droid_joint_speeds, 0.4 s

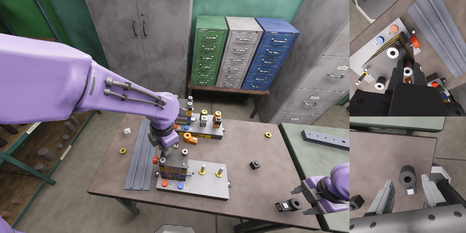R joints 117 122 53 133 -74 -110 -50, 288 -440 76, 0 0 -100, -98 -20 0, 54. L joints 164 -10 28 119 14 -49 173, 390 63 200, 0 0 -100, 75 66 0, 19. Torso joints 795. Base. Camera 129 6 670, 67 5 -74, 8 -100 0

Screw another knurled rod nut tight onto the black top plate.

[0.00, 0.00, 0.00, 0.00, 0.00, 0.00, 0.00, 0.42, -0.08, 0.16, 0.06, 0.00, -0.28, 0.00, -0.52, 1.00, 0.000, 0.000, 0.000, 0.000]
